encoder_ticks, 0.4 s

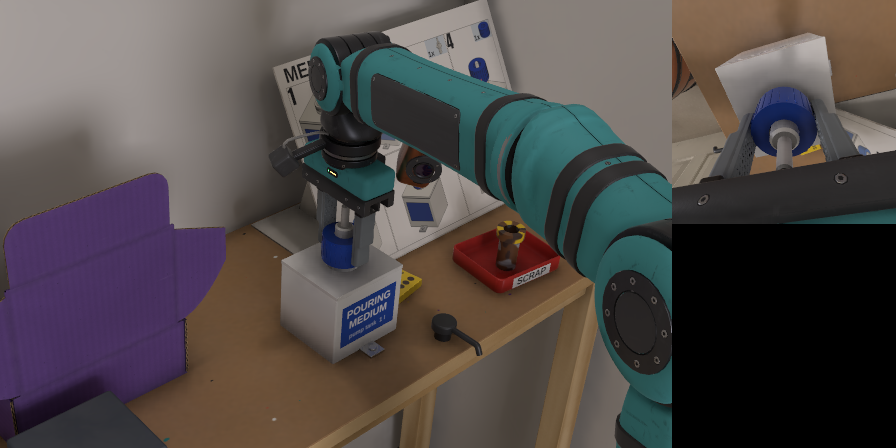R joints 28 5 98 0 78 73, 627 -305 928, 0 0 -100, 98 -21 0, 51. Camera 20 561 1639, 49 -68 -54, -79 -61 5
2371,2104,3158,2050,2930,2884,51

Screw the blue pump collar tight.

2372,2104,3159,2051,2928,3539,40
